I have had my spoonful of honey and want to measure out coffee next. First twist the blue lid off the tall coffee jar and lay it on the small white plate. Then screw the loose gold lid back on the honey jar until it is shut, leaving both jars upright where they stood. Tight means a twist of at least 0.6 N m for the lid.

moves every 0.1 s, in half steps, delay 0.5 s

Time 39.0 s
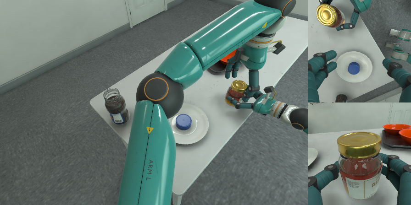C550 R575640373436521574576501565059t500462644i512538646m488539646e661633275 L555598347500600500513500401085t500552645i512450646m488449646e497562307

R501502498t500505500i500495500m500495500
Rt500499500i500501500m500501500
Rt500498500i500502500m500502500
Rt500497500i500503500m500503500
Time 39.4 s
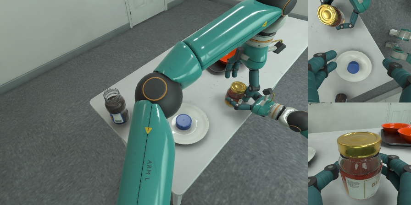C550 R574641374437520575577501564059t500462644i512538646m488540646e660637274 L554597346500600500513500401085t500552645i512450646m488449646e496562307

R501500498t500495500i500505500m500505500
Rt500485500i500513500m500514500
Rt500479500i500519500m500519500
R505500496t500484500m500514500
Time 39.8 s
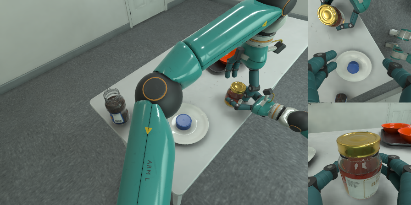C550 R574641373437520575576501564063t500460645i512540647m488541647e660637273 L554597346500600500513500401085t500552645i512450646m488449646e496562307

R514496483
R527492469
R538488457
R542486450
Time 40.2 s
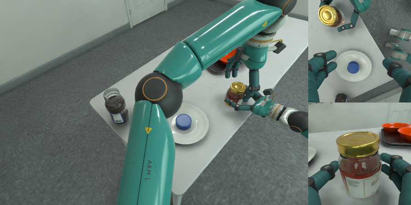C550 R575641373437521575577501564081t500451645i512548647m488550647e660637273 L554597346500600500513500401085t500552645i512450646m488449646e496562307

R542486450
R537488456
R530490464
R521492475
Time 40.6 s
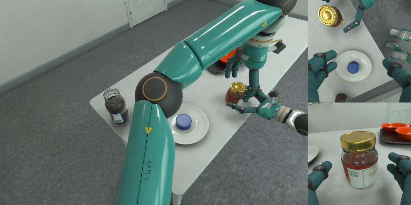C550 R579640368437521575577501564104t500439645i512560647m488560647e663636270 L554597346500600500513500401085t500552645i512450646m488449646e496562307

R509496489
hold
R500500500
hold
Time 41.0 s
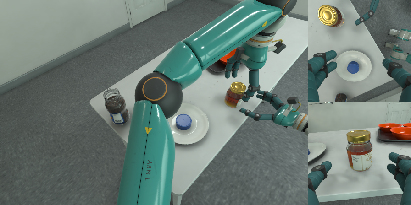C550 R587637358437521575577501564104t500439645i512561647m488560647e672630259 L554597346500600500513500401085t500552645i512450646m488449646e496562307

hold
hold
hold
hold
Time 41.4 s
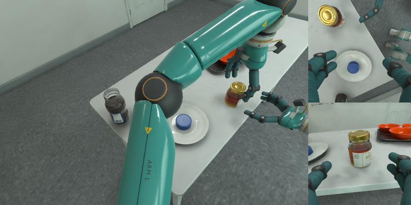C550 R589636356437521575576501564104t500439645i512561647m488560647e675627255 L554597346500600500513500401085t500552645i512450646m488449646e496562307

hold
hold
hold
hold
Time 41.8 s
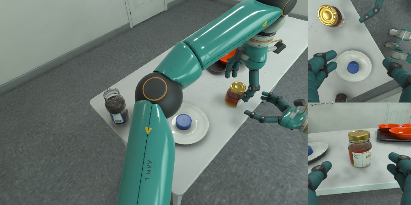C550 R589636356437521575576501564104t500439645i512561647m488560647e675627255 L554597346500600500513500401085t500552645i512450646m488449646e496562307

hold
hold
hold
hold
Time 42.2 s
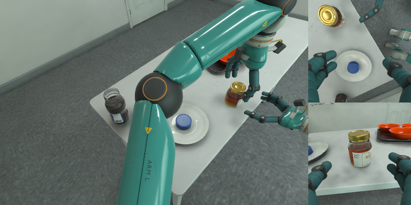C550 R589636356437521575576501564104t500439645i512561647m488560647e675627255 L554597346500600500513500401085t500552645i512450646m488449646e496562307

done
